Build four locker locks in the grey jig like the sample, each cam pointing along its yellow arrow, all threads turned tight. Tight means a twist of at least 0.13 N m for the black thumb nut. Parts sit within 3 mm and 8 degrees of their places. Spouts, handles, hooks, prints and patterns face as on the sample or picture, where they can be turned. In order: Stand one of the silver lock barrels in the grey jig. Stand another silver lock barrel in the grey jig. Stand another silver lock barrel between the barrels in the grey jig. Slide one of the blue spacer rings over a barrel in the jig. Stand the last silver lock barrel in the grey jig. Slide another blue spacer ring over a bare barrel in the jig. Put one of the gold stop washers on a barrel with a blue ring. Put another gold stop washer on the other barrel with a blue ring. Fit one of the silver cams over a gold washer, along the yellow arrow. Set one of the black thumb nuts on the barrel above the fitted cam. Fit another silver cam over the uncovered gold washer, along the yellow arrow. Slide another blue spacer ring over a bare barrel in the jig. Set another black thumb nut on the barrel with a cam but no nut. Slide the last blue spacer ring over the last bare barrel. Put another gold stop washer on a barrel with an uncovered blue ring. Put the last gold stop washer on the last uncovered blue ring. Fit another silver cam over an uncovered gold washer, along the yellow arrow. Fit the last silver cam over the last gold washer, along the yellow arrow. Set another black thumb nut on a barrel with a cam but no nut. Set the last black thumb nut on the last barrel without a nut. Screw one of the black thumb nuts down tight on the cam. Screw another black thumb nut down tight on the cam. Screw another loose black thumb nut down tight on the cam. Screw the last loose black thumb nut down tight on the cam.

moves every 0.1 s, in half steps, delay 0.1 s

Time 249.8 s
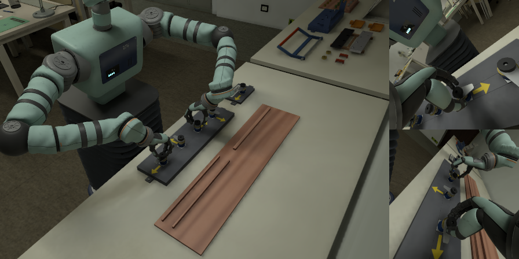C541 R460686435500600500585500553016t508526603i520552605m506557605e376625393 L492687478500600500594500467034t513484604i521437605m506437605e518629538

R498498501498522501500t512514496
R499498503498542501500t512514496
R499498503500550500500i498496499
R499498503500548500500
R501498502500530500500
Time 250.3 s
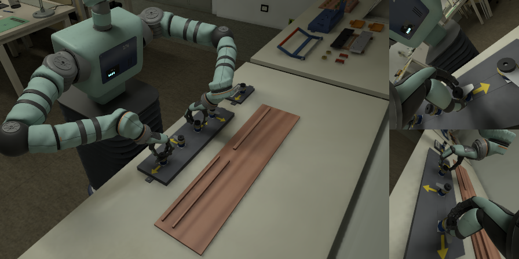C541 R460686435500600500598500522015t509526604i520552605m505557605e376627393 L492686478500600500594500467034t513484604i521437605m506437605e518629538

R500498500500512500500
Rt511512496i499498499
Rt511511497m499490496
R500498500500498500500
R499498498500474500500
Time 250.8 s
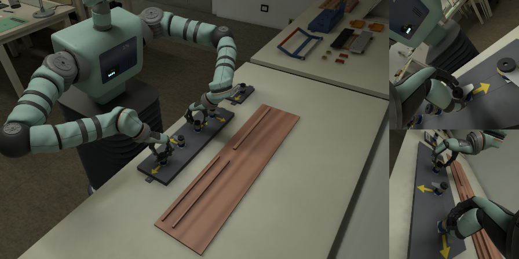C541 R460686435500600500598500518016t509526604i520552604m505556605e376627393 L492687478500600500594500467034t513484604i521437605m506437605e518629538

R500496496500450500500t512513496i498497499
R501496497500438500500t511514495i498496499m500489496
R502496499500440500500t509515495i498494498
R500496500502458499500t506515495
R498496501502476499500t503511496i499495498m500493497
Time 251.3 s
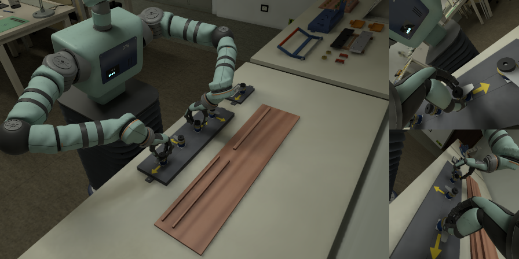C541 R460686435500600500578500563015t517526604i520554605m505554605e378625393 L492687478500600500594500467034t513484604i521437605m506437605e518629538

R499496503500488500500t500504499i500498500m500498499
R499496503t498500500i500501500m500501500
R499496503500498500500t498499500i500501500m500502500
R498496501500496500500t499498500i500502500m500503500
R498496501500496500500t499498500i500502500m500503500
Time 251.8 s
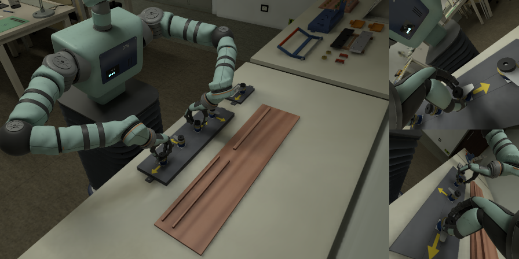C541 R460686435500600500573500568020t516524604i520556605m505557605e378625393 L492686478500600500594500467034t513484604i521437605m506437605e518629538

R499496503t499494500i500506500m500506500 L499496503500498500500e500494496
R499488503499504498500t498493500i500506500 L499486503500488500500
R498474501499514498500 L500474504500476500500
R492460498498528501500t498496500m501501500 L502460511500458500500
R484450493498540501500t499497500i500502500m501502500 L505450520500440500500t499504500i499497500m500497500
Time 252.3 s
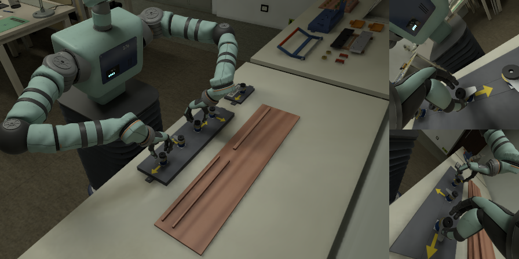C541 R460682434500600500580500560033t514517604i520562605m505563605e376621393 L492682478501600500599500486034t513484604i521437605m506437605e520625543

R471442482500546500500t499492500i500507500m501507500 L510442538498430501500t499510500i499491500m500491500
R460436475500550500500t499487500i500513500m500513500 L516438551498426501500t499515500i500486500m500486500
R457438474500550500500t500484500i500516500m500516500 L517438553500424500500t500515500i500485500m500486500e503450609
R462442474500550500500 L517442548501426502500e493444599
R468452477500548500500t500493500 L513452539499428503500
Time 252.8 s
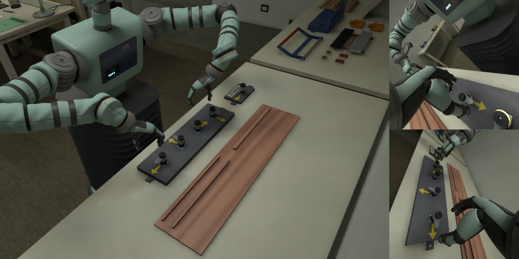C541 R450666427500600499599500517065t513501604i520578605m505579605e359607397 L496666490501600500585499553067t513500604i520421605m506421605e522612572

R477462484501544502500m500502500 L510462529499434503500i500499500
R485474490501534502500 L507472519501450502500
R492484493500520500500 L503484512500468500500
R494490497500510500500 L500492507500486500500
hold
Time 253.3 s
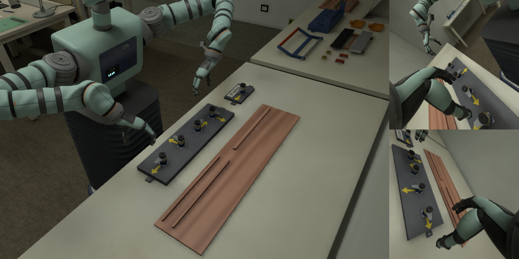C541 R446660424500600500600500490069t513498604i520580605m506580605e355603399 L498660495500600500556500583070t513502604i520419605m506420605e519606585

hold
hold
R499498503
hold
hold
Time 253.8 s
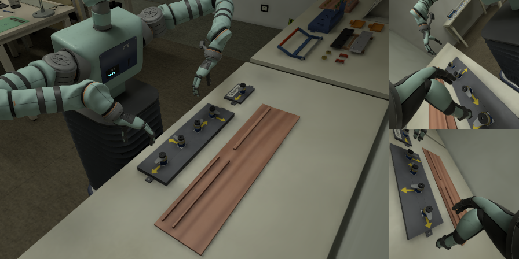C541 R446660424500600500600500490069t513498604i520580605m506580605e355603399 L498660495500600500557500582070t513502604i520419605m506420605e519606585

hold
hold
hold
hold
hold
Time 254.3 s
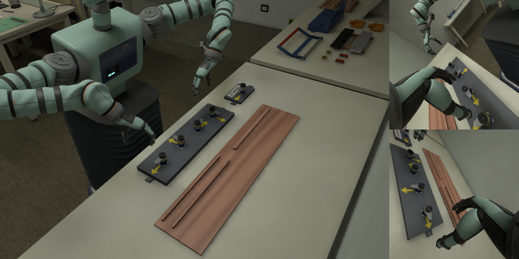C541 R446660424500600500600500490069t513498604i520580605m506580605e355603399 L498660495500600500557500582070t513502604i520419605m506420605e519606585

done
